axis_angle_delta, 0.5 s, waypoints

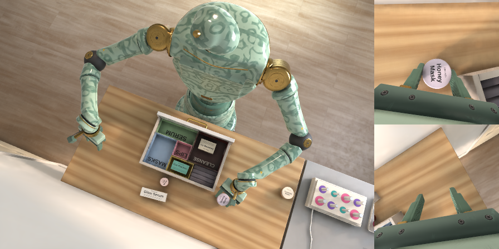R 561 -401 938, 33 -11 -94, -32 -95 0, 59. L 589 239 809, 53 -22 -82, -39 -92 0, 56. Base. Camera 609 74 2094, -23 -9 -97, -35 94 -1

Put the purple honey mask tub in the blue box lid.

left position: -0.4 -1.0 8.1; rotation: 0.05 -0.13 -0.99 0.7; gripper: 5.1
base: 0.0 0.0 0.0
